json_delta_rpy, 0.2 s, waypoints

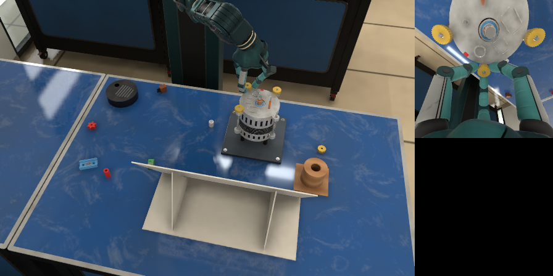R 355 294 176, 1 0 -100, 31 -95 1, 25, tips 0 -21 152, 18 10 151, -17 10 152. Base. Camera 1214 387 981, -61 -16 -78, -24 97 -1

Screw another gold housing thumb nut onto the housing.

{"arm": {"position": {"x": 0.5, "y": 0.4, "z": 0.1}, "rotation": {"roll": 0.1, "pitch": 0.7, "yaw": 21.8}, "grip": 0.04, "thumb": {"thumb_x": 0.0, "thumb_y": 6.7, "thumb_z": -2.7}, "index": {"index_x": -8.3, "index_y": -4.7, "index_z": -3.7}, "middle": {"middle_x": 8.6, "middle_y": -5.1, "middle_z": -4.1}}, "base": {"forward": -0.1, "left": 0.0, "turn_left": 0.0}}
